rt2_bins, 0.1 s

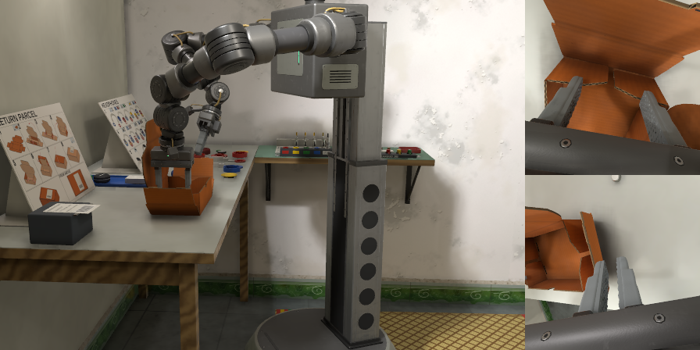R 398 -162 127, 41 30 -86, -34 -82 -45, 12. L 540 142 74, -3 -10 -99, 93 -37 1, 67. Base. Camera 816 1666 459, -32 -92 -22, -94 33 0

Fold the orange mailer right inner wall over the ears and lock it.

0 134 141 131 126 121 123 227 129 127 128 128 128 128 97 128 128 128
